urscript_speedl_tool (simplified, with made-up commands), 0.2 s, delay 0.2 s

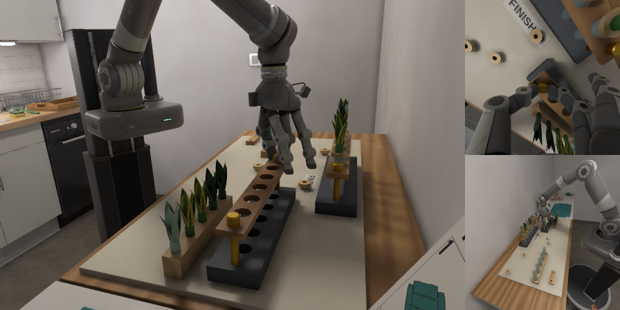R 92 241 754, 1 100 -1, 43 -2 -90, 13, tips 0 -19 173, 30 95 176, 0 17 177, -30 95 176. Camera 380, -2 30 95, 100 5 0

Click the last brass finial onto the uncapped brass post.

speedl(in_tool([-0.002, 0.000, -0.026, 0.00, 0.00, 0.00]), a=5)
rq_move(225)
set_thumb([0.000, -0.039, 0.009])
set_index([0.000, 0.000, 0.000])
set_middle([0.000, 0.058, 0.013])
set_ring([0.000, 0.000, 0.000])
